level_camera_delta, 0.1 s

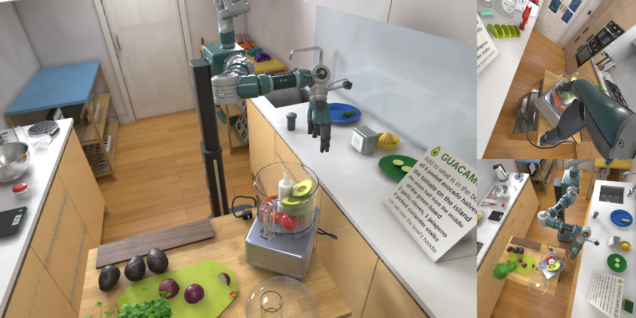R 254 578 931, -1 100 -4, -7 -4 -100, 96, tips 15 -12 123, 24 103 125, 7 105 125, -10 40 66, -21 39 59. Base. Camera 886, -4 56 83, 100 7 0

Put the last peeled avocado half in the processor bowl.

R527514559501484501500t500500500i500502499m500500500r500500499l501500499 B500500500
